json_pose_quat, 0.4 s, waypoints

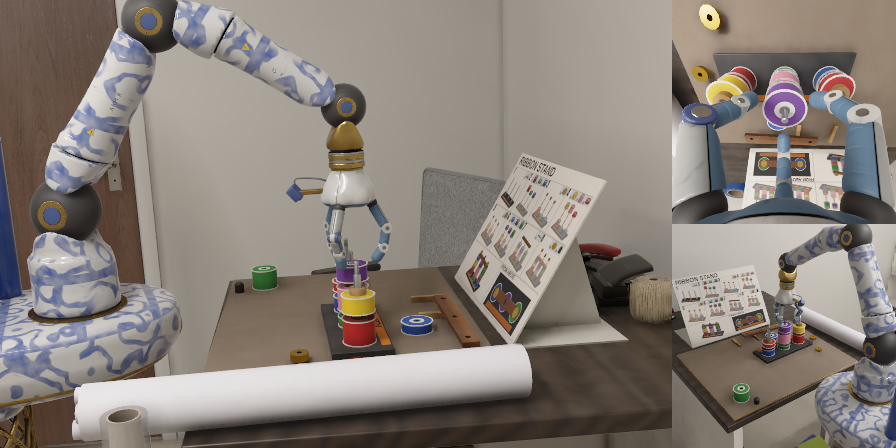R 504 -139 145, 1 0 -100, 71 70 0, 65, tips 0 -41 146, 35 20 146, -35 20 146. Base. Camera 68 -1286 449, 33 92 -20, 94 -35 -5
{"arm": {"position": [0.504, -0.139, 0.145], "rotation": [0.003, 0.388, 0.922, 0.000], "gripper": 0.065, "thumb": [0.000, -0.041, 0.146], "index": [0.035, 0.020, 0.146], "middle": [-0.035, 0.020, 0.146]}, "base": [0.000, 0.000, 0.000]}

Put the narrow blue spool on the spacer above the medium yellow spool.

{"arm": {"position": [0.550, -0.159, 0.161], "rotation": [0.003, 0.323, 0.946, 0.000], "gripper": 0.070, "thumb": [0.000, -0.043, 0.146], "index": [0.036, 0.021, 0.146], "middle": [-0.037, 0.021, 0.146]}}
